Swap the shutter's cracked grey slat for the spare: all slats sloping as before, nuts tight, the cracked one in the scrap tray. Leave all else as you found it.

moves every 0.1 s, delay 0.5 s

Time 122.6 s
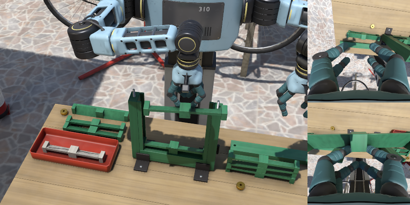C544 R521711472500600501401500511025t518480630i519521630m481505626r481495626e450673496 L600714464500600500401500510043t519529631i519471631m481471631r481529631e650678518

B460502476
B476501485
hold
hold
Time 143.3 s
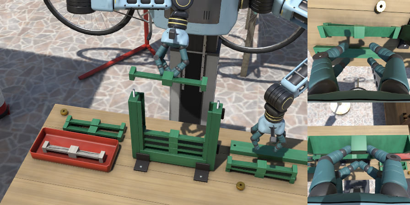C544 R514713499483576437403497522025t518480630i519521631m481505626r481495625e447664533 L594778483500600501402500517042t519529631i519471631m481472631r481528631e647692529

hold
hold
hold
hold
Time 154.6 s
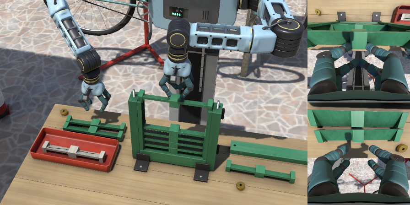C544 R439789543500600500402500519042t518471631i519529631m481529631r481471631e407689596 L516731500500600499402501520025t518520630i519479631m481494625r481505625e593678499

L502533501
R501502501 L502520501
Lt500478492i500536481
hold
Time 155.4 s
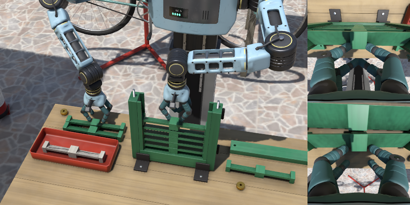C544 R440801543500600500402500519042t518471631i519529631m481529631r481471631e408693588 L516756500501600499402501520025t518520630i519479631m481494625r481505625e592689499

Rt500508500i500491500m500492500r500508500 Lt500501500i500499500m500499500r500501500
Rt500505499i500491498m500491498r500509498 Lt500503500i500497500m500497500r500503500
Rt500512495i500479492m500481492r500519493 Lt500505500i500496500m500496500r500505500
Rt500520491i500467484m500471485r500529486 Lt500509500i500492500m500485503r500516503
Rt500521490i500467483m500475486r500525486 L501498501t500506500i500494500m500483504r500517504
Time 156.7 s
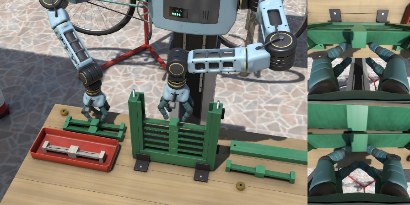C544 R439801543500600500402500519025t518480630i519522631m481505625r481494626e408693588 L516753500500600498402501520042t518529631i519471631m481474630r481526630e592687499

R502415501500500500500 L557450489
R502413501 L573470486
R502413501 L582485484501501499500e572498522
R502413502 L585494483
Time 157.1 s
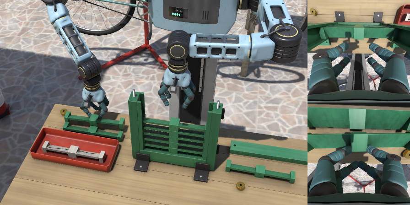C544 R439790542500600500402500519025t518480630i519522631m481505626r481494626e407688597 L517732499500600498402500520041t518529631i519471631m481471631r481529631e595677499

R501414502 L586499483
R503414501 L586501483
R507414498 L586505483
R518418492 L585513484500501499500
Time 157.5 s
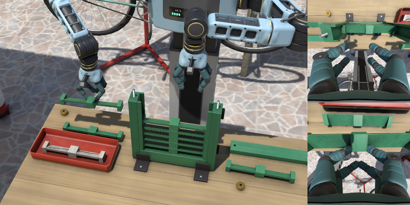C544 R439763542500600499402500519025t518480630i519522631m481505626r481494626e408683609 L534717496499600498402500520041t518529631i519471631m481471631r481529631e613673503

R529423485 L581524484
R544436477e492484431 L572541486
R556449470 L560556488
R566466465 L544569492
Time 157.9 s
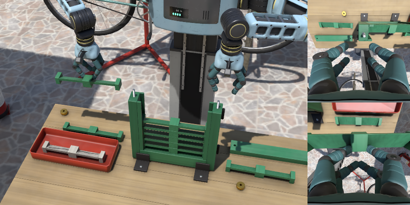C544 R440733542500600499402500519025t518480630i519522631m481505626r481494626e409681613 L563716490499600499402500521041t518529631i519471631m481471631r481529631e634676515

R572479461 L529578496
R575490460500501500500 L517583499500501500500
R577495459e536478412 L508586501500501500500
R578498459e544480419 L504587502
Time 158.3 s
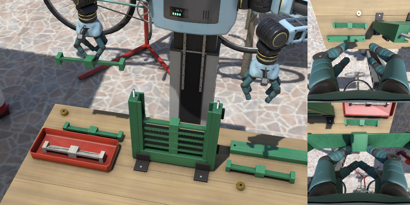C544 R451712536500600499402500519025t518480630i519522631m481505626r481494626e407678595 L586726485499600499402500522041t518529631i519471631m481471631r481529631e648680530

R578499459e552482425 L502586503e490518487
R578500459e558486432 L501579503e488518485
R577502460499501499500e562489440 L500569503
R575509461 L500553503
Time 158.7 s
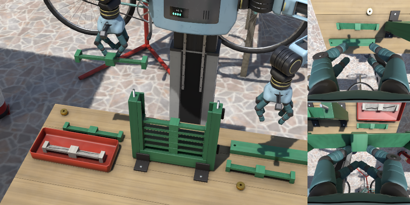C544 R470707525499600500402499519025t518480630i519522631m481505626r481494626e413670566 L593748483500600500403500522041t518529631i519471631m481471631r481529631e650685533

R569518464 L500537502
R552532474 L500521502
R533543485t500522491i500464481
R515541493
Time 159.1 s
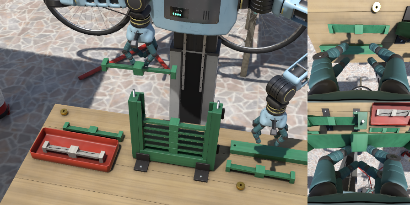C544 R494707512499600501402499520025t518480630i519522631m481505626r481494626e430665544 L594773483500600501403500523041t518529631i519471631m481471631r481529631e647691529

R505533498
R501520500
L499500501
L500500501
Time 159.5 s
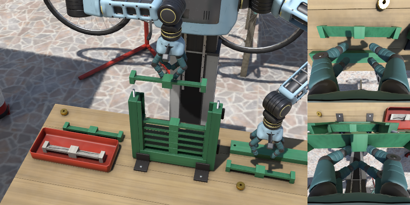C544 R514713501499600501402499520025t518480630i519522631m481505626r481494626e446667532 L594785484500600500403500523041t518529631i519471631m481471631r481529631e645694527

hold
hold
R499500502
hold
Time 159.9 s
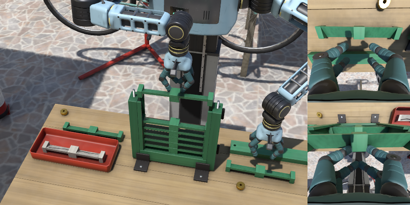C544 R516723500500600500402500520025t518480630i519522631m481505626r481494626e447670531 L593786484500600500403500523041t518529631i519471631m481471631r481529631e645694527

hold
R499500502 L498499501
R498500502
R497500502 L497499502
hold
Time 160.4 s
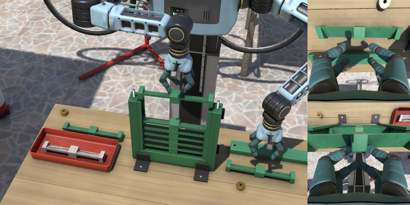C544 R517724500500600500402500520025t518480630i519522631m481505626r481494626e447671531 L594786484500600500403500523041t518529631i519471631m481471631r481529631e645694527

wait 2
L500499501
hold
R500499502
R501500502499500501500
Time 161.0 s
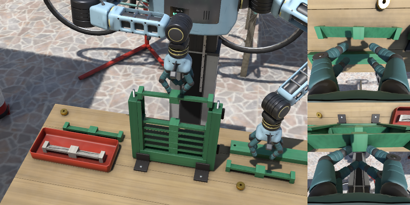C544 R516724500500600500402500520025t518480630i519522631m481505626r481494626e446671531 L593786484500600500403500523041t518529631i519471631m481471631r481529631e645694527

R501500502498501502500
hold
R500501501i499463480
R500504501500500501500
R499507501
R499510502
R499511502
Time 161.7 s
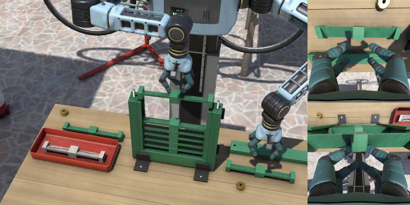C544 R517724500499600499402499521025t518480630i519522631m481505626r481494626e447670531 L593786484500600500403500523041t518529631i519471631m481471631r481529631e645694527

hold
hold
hold
hold
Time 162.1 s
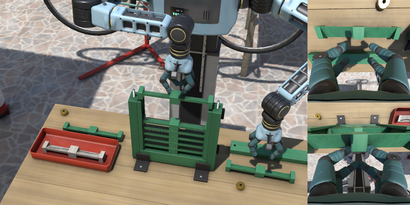C544 R517725500498600499402498521025t518480630i519522631m481505626r481494626e447671531 L593786484500600500403500523041t518529631i519471631m481471631r481529631e645694527

R499515501 L499511501500501500500
R499530501 L499524500
R499545501 L499534500
R500551501 L499536500
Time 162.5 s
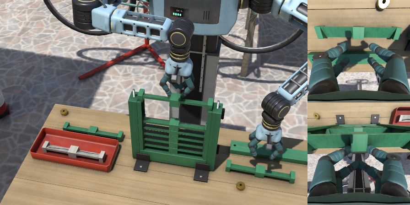C544 R517728500498600499402498521025t518480630i519522631m481505626r481494626e447672531 L593786484500600500403500523041t518529631i519471631m481471631r481529631e645694527

R499546501 L500531501500500500500
R499535502 L500524502
R499521502 L500514502
hold
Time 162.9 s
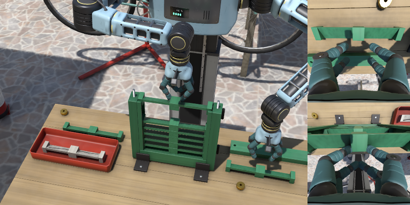C544 R517735500497600499402498521025t518480630i519522631m481505626r481494626e447675530 L593791484500600500403500524041t518529631i519471631m481471631r481529631e643696526

hold
hold
hold
Rt500517495i499471487m500487493r500513493 Lt500495500i500506500m500506500r500494500
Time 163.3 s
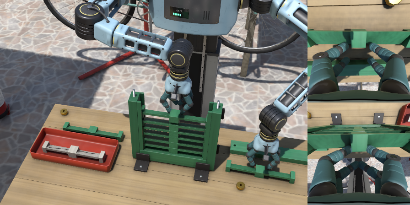C544 R517748500497600499402498521025t518480630i519522631m481505626r481494626e448681530 L593800484500600500403500524041t518529631i519471631m481471631r481529631e640700524

R499498501t500506499i500489497m500495498r500505498 Lt500489500i500512500m500512500r500488500
Rt500499500i500501500m500501500r500499500 L499499501t500494500i500505500m500506500r500494500
Rt500497499i500503500m500503500r500497500 Lt500495499i500509498m500510498r500490498
Rt500495500i500505500m500505500r500495500 Lt500488496i500521492m500519492r500481492
Rt500491500i500508500m500516503r500485503 Lt500480491i500533483m500530484r500470484
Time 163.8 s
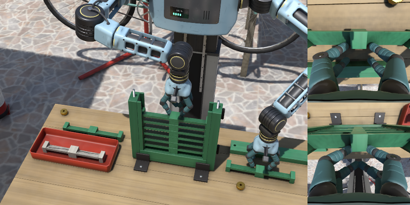C544 R517749500498600499402498521025t518480630i519522631m481505626r481494626e448682530 L593801484500600500403500524041t518529631i519471631m481471631r481529631e640700524

R500498501t500493501i500506500m500518504r500483504 Lt500479491i500532484
R500495502t500497501i500502500m500516504r500485504 Lt500476490i500535482m500518490r500482490
R499481502i500499500m500510502r500491502 L499498501t500477491i500535483m500517491r500483491
R499465502r500495501 L499495501
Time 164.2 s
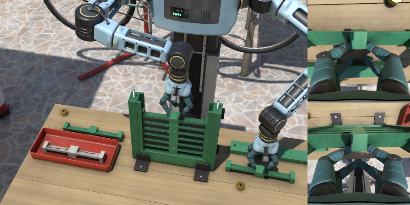C544 R517748500498600499402498521032t518477630i519525631m481508626r481491626e448682530 L593801484500600500403500524027t518522630i519478631m481485629r481514629e640700524

R497445502e498471503 L499481501
R493432504m500502501r500498501e494467506 L499463501
R480429510 L500443501
R464435517r500499500 L500427501
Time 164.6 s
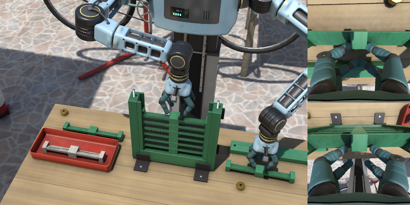C544 R517748500498600499402498521043t518470631i519530631m481525630r481475630e448681530 L593801484500600500403500524025t518521630i519479630m481495625r481505625e640700524

R446452525 L500417502
R432471530 L498413502
R424486533 L499411502
R420495535501500500500 L499411501
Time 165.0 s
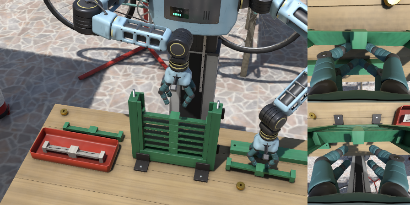C544 R516731500498600498402498521042t518471631i519529631m481528631r481472631e445672532 L593795483500600500403500524025t518520630i519479631m481495626r481505626e643696526

R420498536 L500411501
R420500537 L500411502
R420502537501501500500 L496411503
R420505536 L490412504
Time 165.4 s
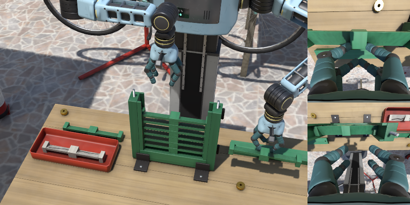C544 R500717507498600498402499521042t518471631i519529631m481529631r481471631e429668543 L593770483499600499403500523025t518520630i519479631m481495626r481505626e649688532

R422514536 L477417507
R425525534 L463424509e478479469
R434541530 L446438513e468475460
R445556525 L433453516
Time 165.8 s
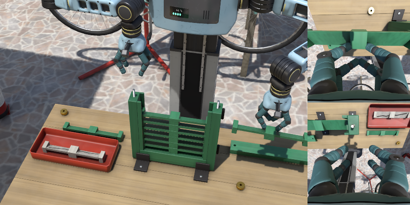C544 R475716517499600498402500521042t518471631i519529631m481529631r481471631e413673566 L593742483499600499403500523025t518520630i519479631m481495626r481505626e651683534

R461570519501500501500 L423470518501499499500
R474579513501500500500 L418483519i500536481
R486584508 L415492520
R493586506 L414497521500499501500
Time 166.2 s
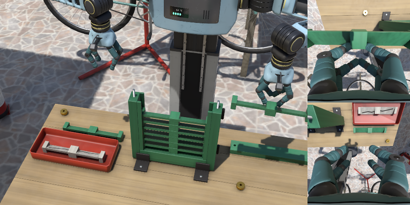C544 R451720527500600498402500522042t518471631i519529631m481529631r481471631e407679592 L585717485499600499403499523025t518520630i519479631m481495626r481505626e646677527

R498587504 L413499521e429486468
R500585504 L414501522
R501579504500500500500 L416507521500499501500
R501570504e499512473 L421516520
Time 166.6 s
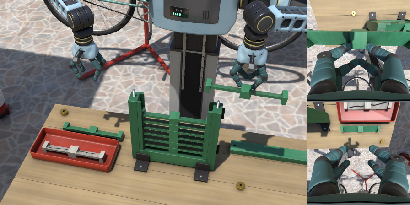C544 R439741532500600499402500522042t518471631i519529631m481529631r481471631e407682602 L562707490501600500403501523025t518520630i519479631m481495626r481505626e629671512

R501554503 L440531516
R501537502 L462543510
R501520502 L483543506
L495535503
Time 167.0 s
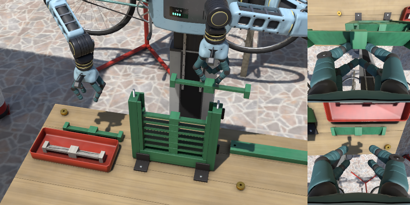C544 R438768532500600500403500522042t518471631i519529631m481529631r481471631e407686596 L535707495501600500402501522025t518520630i519479631m481495626r481505626e606667502

R502503502 L499521502
hold
L500504501
hold
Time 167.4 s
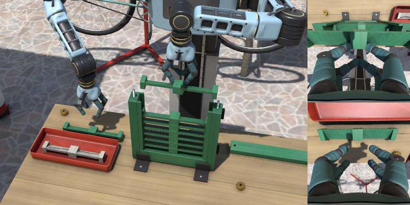C544 R437785533501600500403501522042t518471631i519529631m481529631r481471631e407689590 L516718500501600500402501521025t518520630i519479631m481495626r481505626e592670500

hold
hold
L502499501
hold
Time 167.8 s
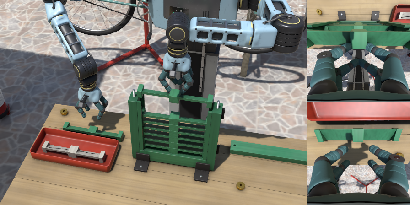C544 R438786533500600500403500522042t518471631i519529631m481529631r481471631e407689590 L516723500500600500402500521025t518520630i519479631m481495626r481505626e592673499

R502499500 L502499501
R502499499 L503499501
hold
R502499500
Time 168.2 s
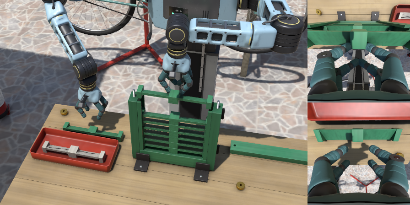C544 R438786533500600500403500522042t518471631i519529631m481529631r481471631e407689590 L516724500500600500402500521025t518520630i519479631m481495626r481505626e592673499

hold
hold
hold
L502500501498499500500
L502501501497499499500
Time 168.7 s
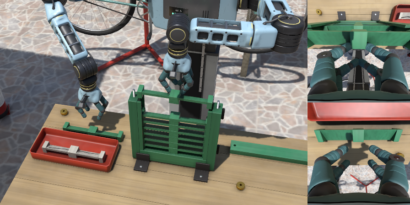C544 R438786533500600500403500522042t518471631i519529631m481529631r481471631e407689589 L516724500500600500402500521025t518520630i519479631m481495626r481505626e593673499

L502503501
L501506501
L501509501
L501511501
L502509501
hold
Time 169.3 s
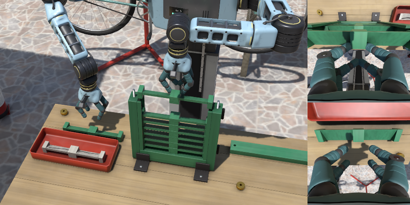C544 R438786533500600500403500522042t518471631i519529631m481529631r481471631e407689589 L516724500501600498402501521025t518520630i519479631m481495626r481505626e592673500

hold
hold
hold
R501511500 L501510501
